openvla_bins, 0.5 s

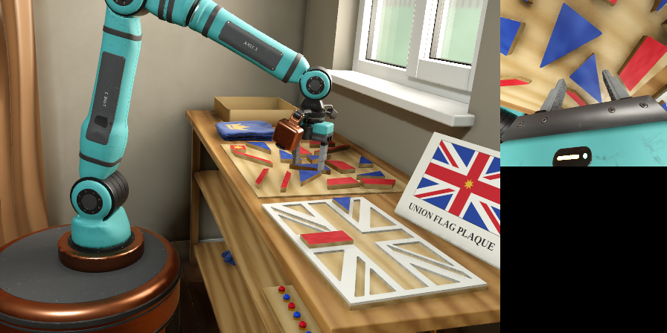R 162 -9 1413, -6 95 30, 84 21 -51, 68. Camera 1202, 5 -95 -30

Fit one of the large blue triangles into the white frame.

127 136 131 128 128 128 158
